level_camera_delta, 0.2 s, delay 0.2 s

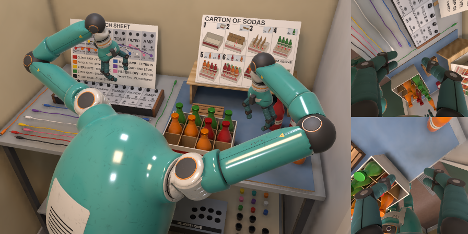R 277 734 879, 8 100 5, 63 -1 -78, 57, tips 0 -38 146, 12 37 147, -12 37 147. L -242 677 1129, 21 96 19, 69 -28 67, 49, tips 0 34 145, 12 -32 147, -12 -33 146. Base. Camera 955, -1 63 78, 100 2 0

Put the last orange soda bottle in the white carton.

R596505505501508500501t500500499i500500500m500500500 L500500500500500500501t500500500i500500500m500500500
